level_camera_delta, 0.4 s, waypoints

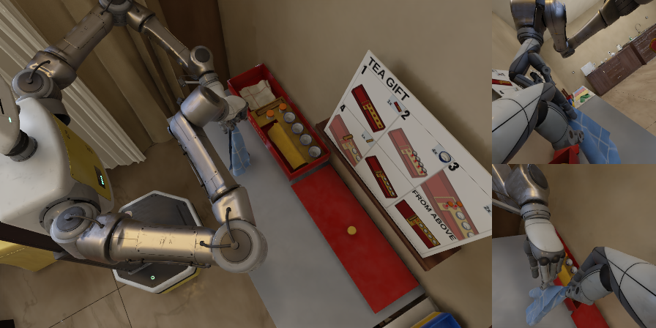R -89 833 492, 2 99 -13, 59 9 80, 0, tips 17 41 135, 19 55 136, 7 48 68, -11 47 60. L -134 913 530, 21 85 -48, -35 52 78, 13, tips 15 -30 134, 16 -71 135, 7 -47 78, -11 -43 71. Base. Camera 1169, -6 92 39, 100 6 0

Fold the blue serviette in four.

R500500500500500500501t503525490i502478490m500500500r500500500 L500500500501500500499t500500500i500501500m499500502r500500500 B500500500
